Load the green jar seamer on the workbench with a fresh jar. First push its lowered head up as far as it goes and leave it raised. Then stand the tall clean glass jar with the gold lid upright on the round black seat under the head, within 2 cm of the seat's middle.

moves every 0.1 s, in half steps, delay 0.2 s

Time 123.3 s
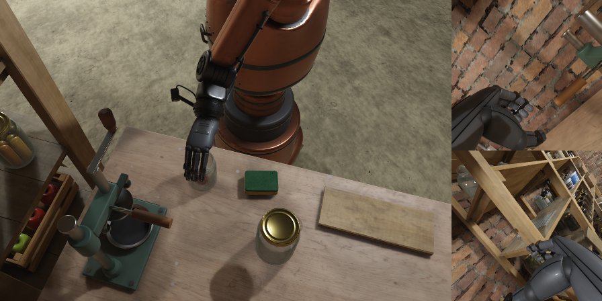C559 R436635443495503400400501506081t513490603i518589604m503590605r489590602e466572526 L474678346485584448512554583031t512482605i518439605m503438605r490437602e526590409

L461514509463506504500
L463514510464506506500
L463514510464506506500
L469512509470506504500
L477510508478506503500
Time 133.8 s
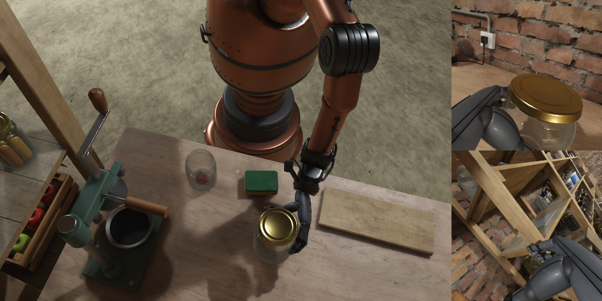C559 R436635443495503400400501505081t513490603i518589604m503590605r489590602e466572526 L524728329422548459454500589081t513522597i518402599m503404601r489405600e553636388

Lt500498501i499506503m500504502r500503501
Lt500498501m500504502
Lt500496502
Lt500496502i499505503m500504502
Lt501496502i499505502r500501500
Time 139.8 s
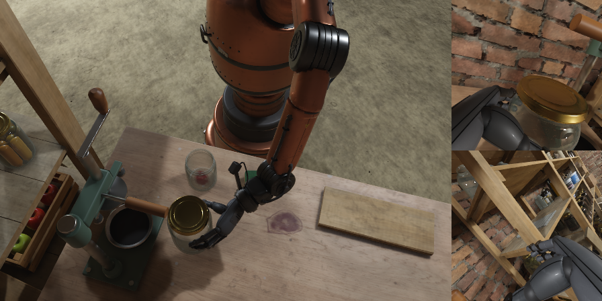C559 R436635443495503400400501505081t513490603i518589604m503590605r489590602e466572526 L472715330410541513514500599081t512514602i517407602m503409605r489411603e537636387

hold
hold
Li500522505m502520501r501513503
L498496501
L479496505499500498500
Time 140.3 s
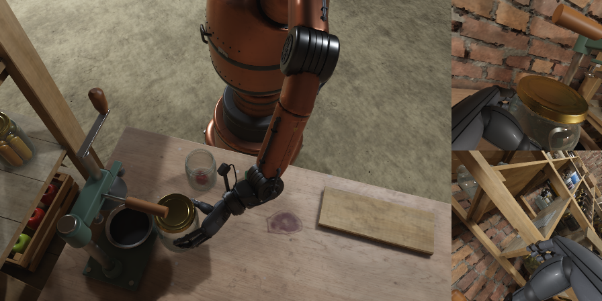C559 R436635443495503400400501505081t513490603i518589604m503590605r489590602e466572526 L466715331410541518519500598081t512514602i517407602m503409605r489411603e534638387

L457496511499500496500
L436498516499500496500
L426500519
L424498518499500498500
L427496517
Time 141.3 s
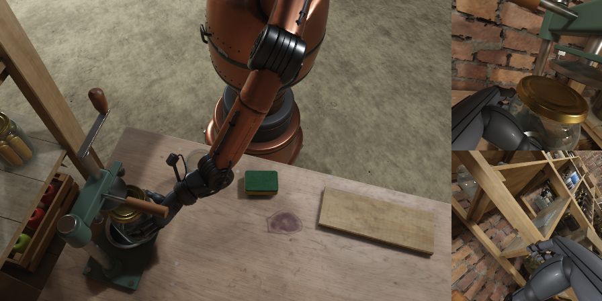C559 R436635443495503400400501505081t513490603i518589604m503590605r489590602e466572526 L437715338412544517519500598081t512514602i517407602m503409605r489411603e519640390

L483518506
L492524503t498471503i499521505m501521501
L498524501
L501522502
L503518501
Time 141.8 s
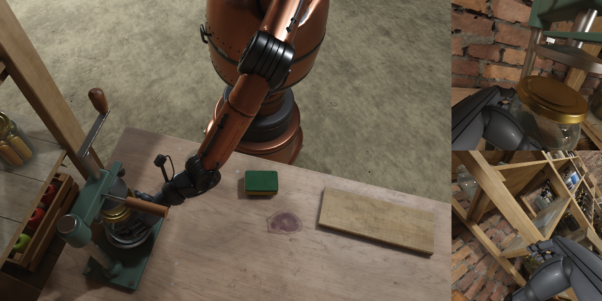C559 R436635443495503400400501505081t513490603i518589604m503590605r489590602e466572526 L431720339412544517519500598081t512514602i517407602m503409605r489411603e514645391

L503516501
L503512501
L503510501
hold
hold
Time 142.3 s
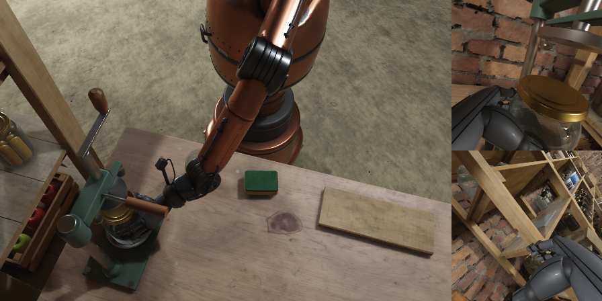C559 R436635443495503400400501505081t513490603i518589604m503590605r489590602e466572526 L430723339411543517519501598081t514514602i518407602m503409605r489411603e513650392

hold
L501506502t498486503i499510503m500510501r501506501
L501504502t499500500i500500501m500500501r500499500
Lt500502499i500498499m500498499r500498499
L503502501t499501500i500501500m500500499r500499500
L513500500t500502499i499499499m500498498r500498499
L524496496t500503499i500496497m500496497r500496497
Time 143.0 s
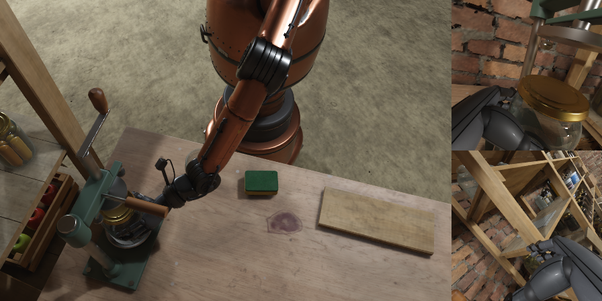C559 R436635443495503400400501505081t513490603i518589604m503590605r489590602e466572526 L430723339412544517519501598081t515516601i518404601m504407605r490410603e513650392

L536494494t500510493i500484488m500484489r500484489
L545492491t500514490i500487490m500487491r500486491
L559488488t498510491i500492494m500490492r500490493e528476490
L572486488t497504495r500494496
L580478485t499500499i500501501r500497497
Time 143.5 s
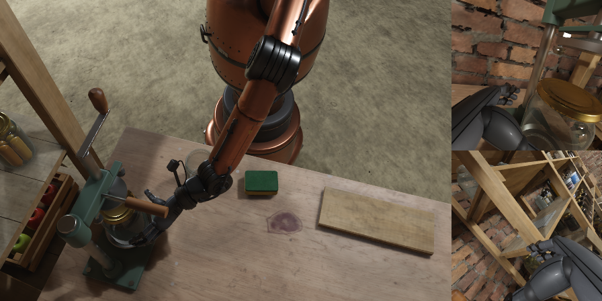C559 R436635443495503400400501505081t513490603i518589604m503590605r489590602e466572526 L439722337412544517519501598081t515528594i518392592m503394595r490396594e518647390

L580468485t498499501
L569466487t500499500r500499499
L556472491
L540480493
L524486496
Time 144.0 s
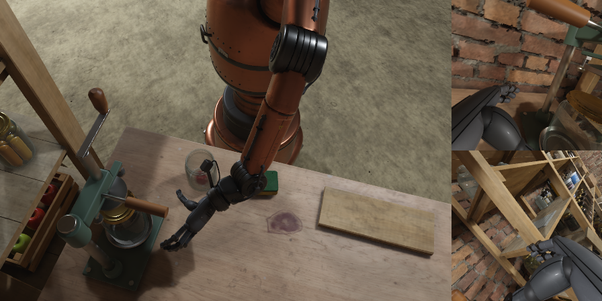C559 R436635443495503400400501505081t513490603i518589604m503590605r489590602e466572526 L459715333412544517519501598081t512529592i518393592m503392593r489392590e529638388

L512494498
hold
hold
hold
hold
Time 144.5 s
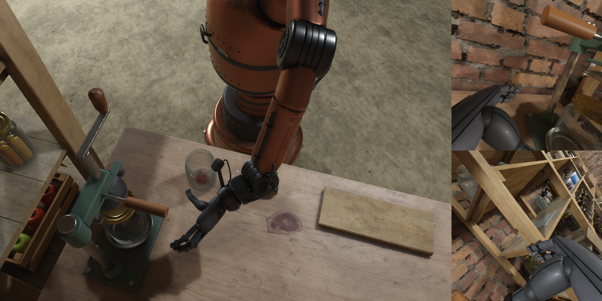C559 R436635443495503400400501505081t513490603i518589604m503590605r489590602e466572526 L464713333412544517519501598081t513529591i518393592m503392593r489392590e532635388

hold
hold
L500500500
hold
hold
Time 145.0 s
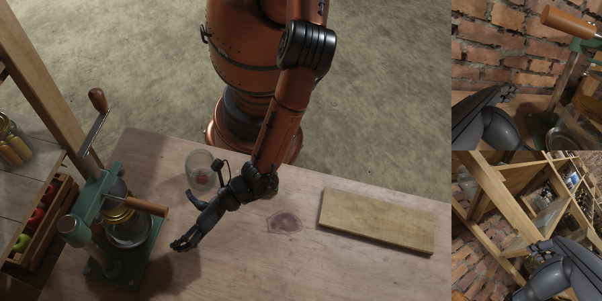C559 R436635443495503400400501505081t513490603i518589604m503590605r489590602e466572526 L464713333412544517519501598081t513529591i518393592m503392593r489392590e532635388

hold
hold
hold
hold
hold
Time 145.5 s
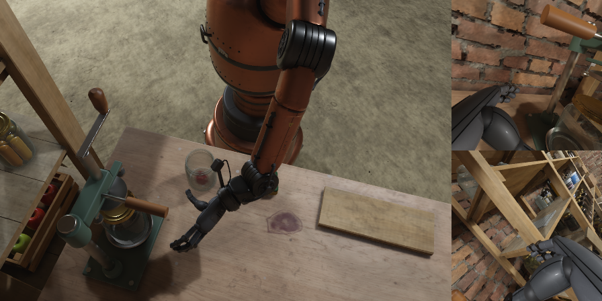C559 R436635443495503400400501505081t513490603i518589604m503590605r489590602e466572526 L464713333412544517519501598081t513529591i518393592m503392593r489392590e532635388

done
